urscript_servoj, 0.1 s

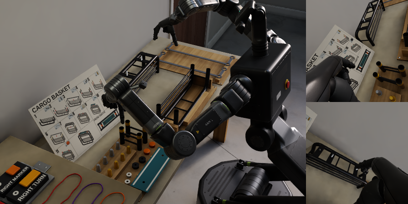R joints 128 12 -81 90 -101 96 -104, 522 34 335, 0 0 -100, 100 0 0, 96, tips 15 -12 123, 24 105 124, 6 106 125, -10 40 66, -21 39 59. L joints 47 76 3 87 98 -98 -30, 447 501 236, -3 -3 -100, -80 60 0, 72, tips 15 12 123, 15 -106 124, 6 -43 75, -10 -40 67, -21 -39 59. Torso joints 151. Base. Camera -332 1403 1180, 45 -66 -60, -83 -56 0
servoj([2.2364, 0.2076, -1.4162, 1.5643, -1.7634, 1.6826, -1.8106]) # right
rq_move(0) # right
set_thumb([0.015, -0.012, 0.123]) # right
set_index([0.024, 0.105, 0.124]) # right
set_middle([0.006, 0.106, 0.125]) # right
set_ring([-0.010, 0.040, 0.066]) # right
set_little([-0.021, 0.039, 0.059]) # right
servoj([0.8268, 1.3198, 0.0523, 1.5218, 1.7074, -1.7127, -0.5311]) # left
rq_move(64) # left
set_thumb([0.015, 0.012, 0.123]) # left
set_index([0.015, -0.106, 0.124]) # left
set_middle([0.006, -0.043, 0.075]) # left
set_ring([-0.010, -0.040, 0.067]) # left
set_little([-0.021, -0.039, 0.059]) # left
set_torso([0.151])
set_base([0.000, 0.000, 0.0000])

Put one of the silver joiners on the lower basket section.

set_index([0.024, 0.106, 0.124]) # right
set_middle([0.005, 0.106, 0.125]) # right
servoj([0.9338, 1.3012, -0.0587, 1.4732, 1.7101, -1.7176, -0.6145]) # left
set_base([0.000, 0.000, -0.0001])
